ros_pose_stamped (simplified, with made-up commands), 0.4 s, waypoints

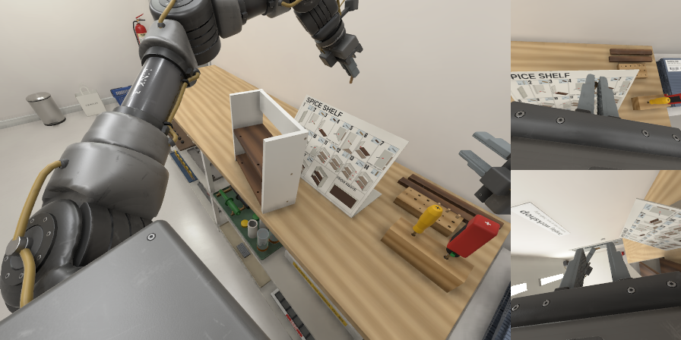R 645 -17 386, 73 68 -2, -1 -1 -100, 32. L 762 298 429, 64 -34 -69, -44 -90 3, 6. Base. Head 44 42. Camera 111 57 628, 54 51 -67, 69 -72 0
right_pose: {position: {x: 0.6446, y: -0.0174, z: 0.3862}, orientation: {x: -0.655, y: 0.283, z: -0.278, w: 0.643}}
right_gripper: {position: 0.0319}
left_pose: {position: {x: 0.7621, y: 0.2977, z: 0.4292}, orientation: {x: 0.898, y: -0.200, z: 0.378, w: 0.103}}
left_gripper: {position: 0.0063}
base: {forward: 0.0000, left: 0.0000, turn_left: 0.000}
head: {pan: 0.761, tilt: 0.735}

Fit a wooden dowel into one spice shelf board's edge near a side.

right_pose: {position: {x: 0.6442, y: -0.0175, z: 0.3859}, orientation: {x: -0.654, y: 0.283, z: -0.279, w: 0.643}}
left_pose: {position: {x: 0.7617, y: 0.2978, z: 0.4293}, orientation: {x: 0.898, y: -0.200, z: 0.378, w: 0.103}}
left_gripper: {position: 0.0000}
base: {forward: 0.0000, left: 0.0000, turn_left: 0.204}
head: {pan: 0.759, tilt: 0.735}
